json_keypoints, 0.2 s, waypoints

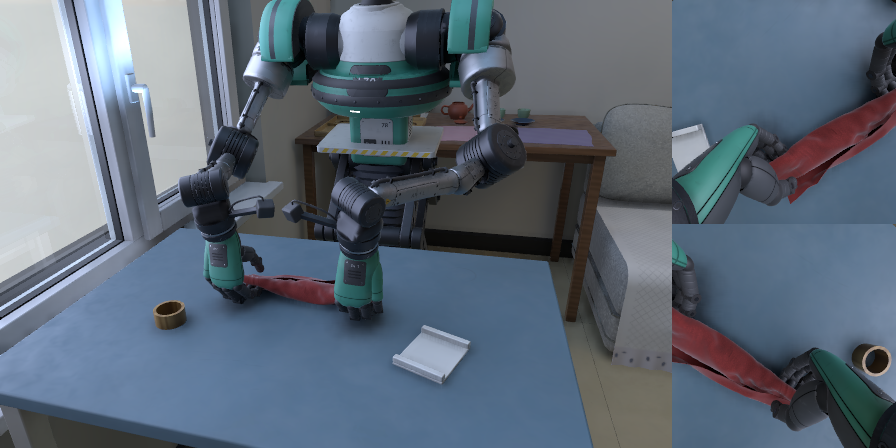R 450 -132 31, -78 8 -62, 63 0 -78, 22, tips 15 28 124, 21 66 125, 4 65 125, -12 66 122, -28 69 109. L 450 59 32, -79 -8 -61, -61 0 79, 22, tips 15 -28 125, 21 -65 125, 5 -65 126, -12 -66 122, -28 -68 109. Base. Camera 1180 264 478, -88 -29 -39, -30 95 -3
{"right": {"points": [543.7, -140.8, 106.2, 437.2, -131.5, 47.8, 463.7, -131.6, 14.7], "thumb": [15.2, 28.2, 124.0], "index": [21.3, 66.0, 125.4], "middle": [4.1, 65.3, 124.8], "ring": [-12.3, 66.3, 121.9], "little": [-27.9, 68.6, 109.1]}, "left": {"points": [545.0, 69.1, 105.3, 437.4, 58.9, 49.1, 463.3, 59.1, 15.5], "thumb": [14.8, -27.9, 124.7], "index": [21.3, -65.3, 125.4], "middle": [4.6, -65.4, 125.8], "ring": [-12.4, -66.3, 121.7], "little": [-28.0, -67.9, 109.1]}, "base": [0.0, 0.0, 0.000]}

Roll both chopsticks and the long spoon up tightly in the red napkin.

{"right": {"points": [550.7, -152.4, 107.6, 443.0, -143.1, 50.8, 471.3, -143.2, 15.2], "thumb": [15.3, 28.2, 124.0], "middle": [4.0, 72.0, 126.5], "ring": [-12.2, 66.4, 121.8], "little": [-27.8, 68.7, 109.1]}, "left": {"points": [552.6, 80.1, 108.4, 444.8, 69.9, 52.4, 471.0, 70.0, 18.5], "thumb": [14.8, -27.5, 124.7], "index": [21.3, -66.4, 125.4], "middle": [4.7, -65.6, 125.9], "ring": [-12.4, -66.4, 121.6], "little": [-28.0, -68.9, 109.1]}, "base": [0.1, -0.1, 0.000]}
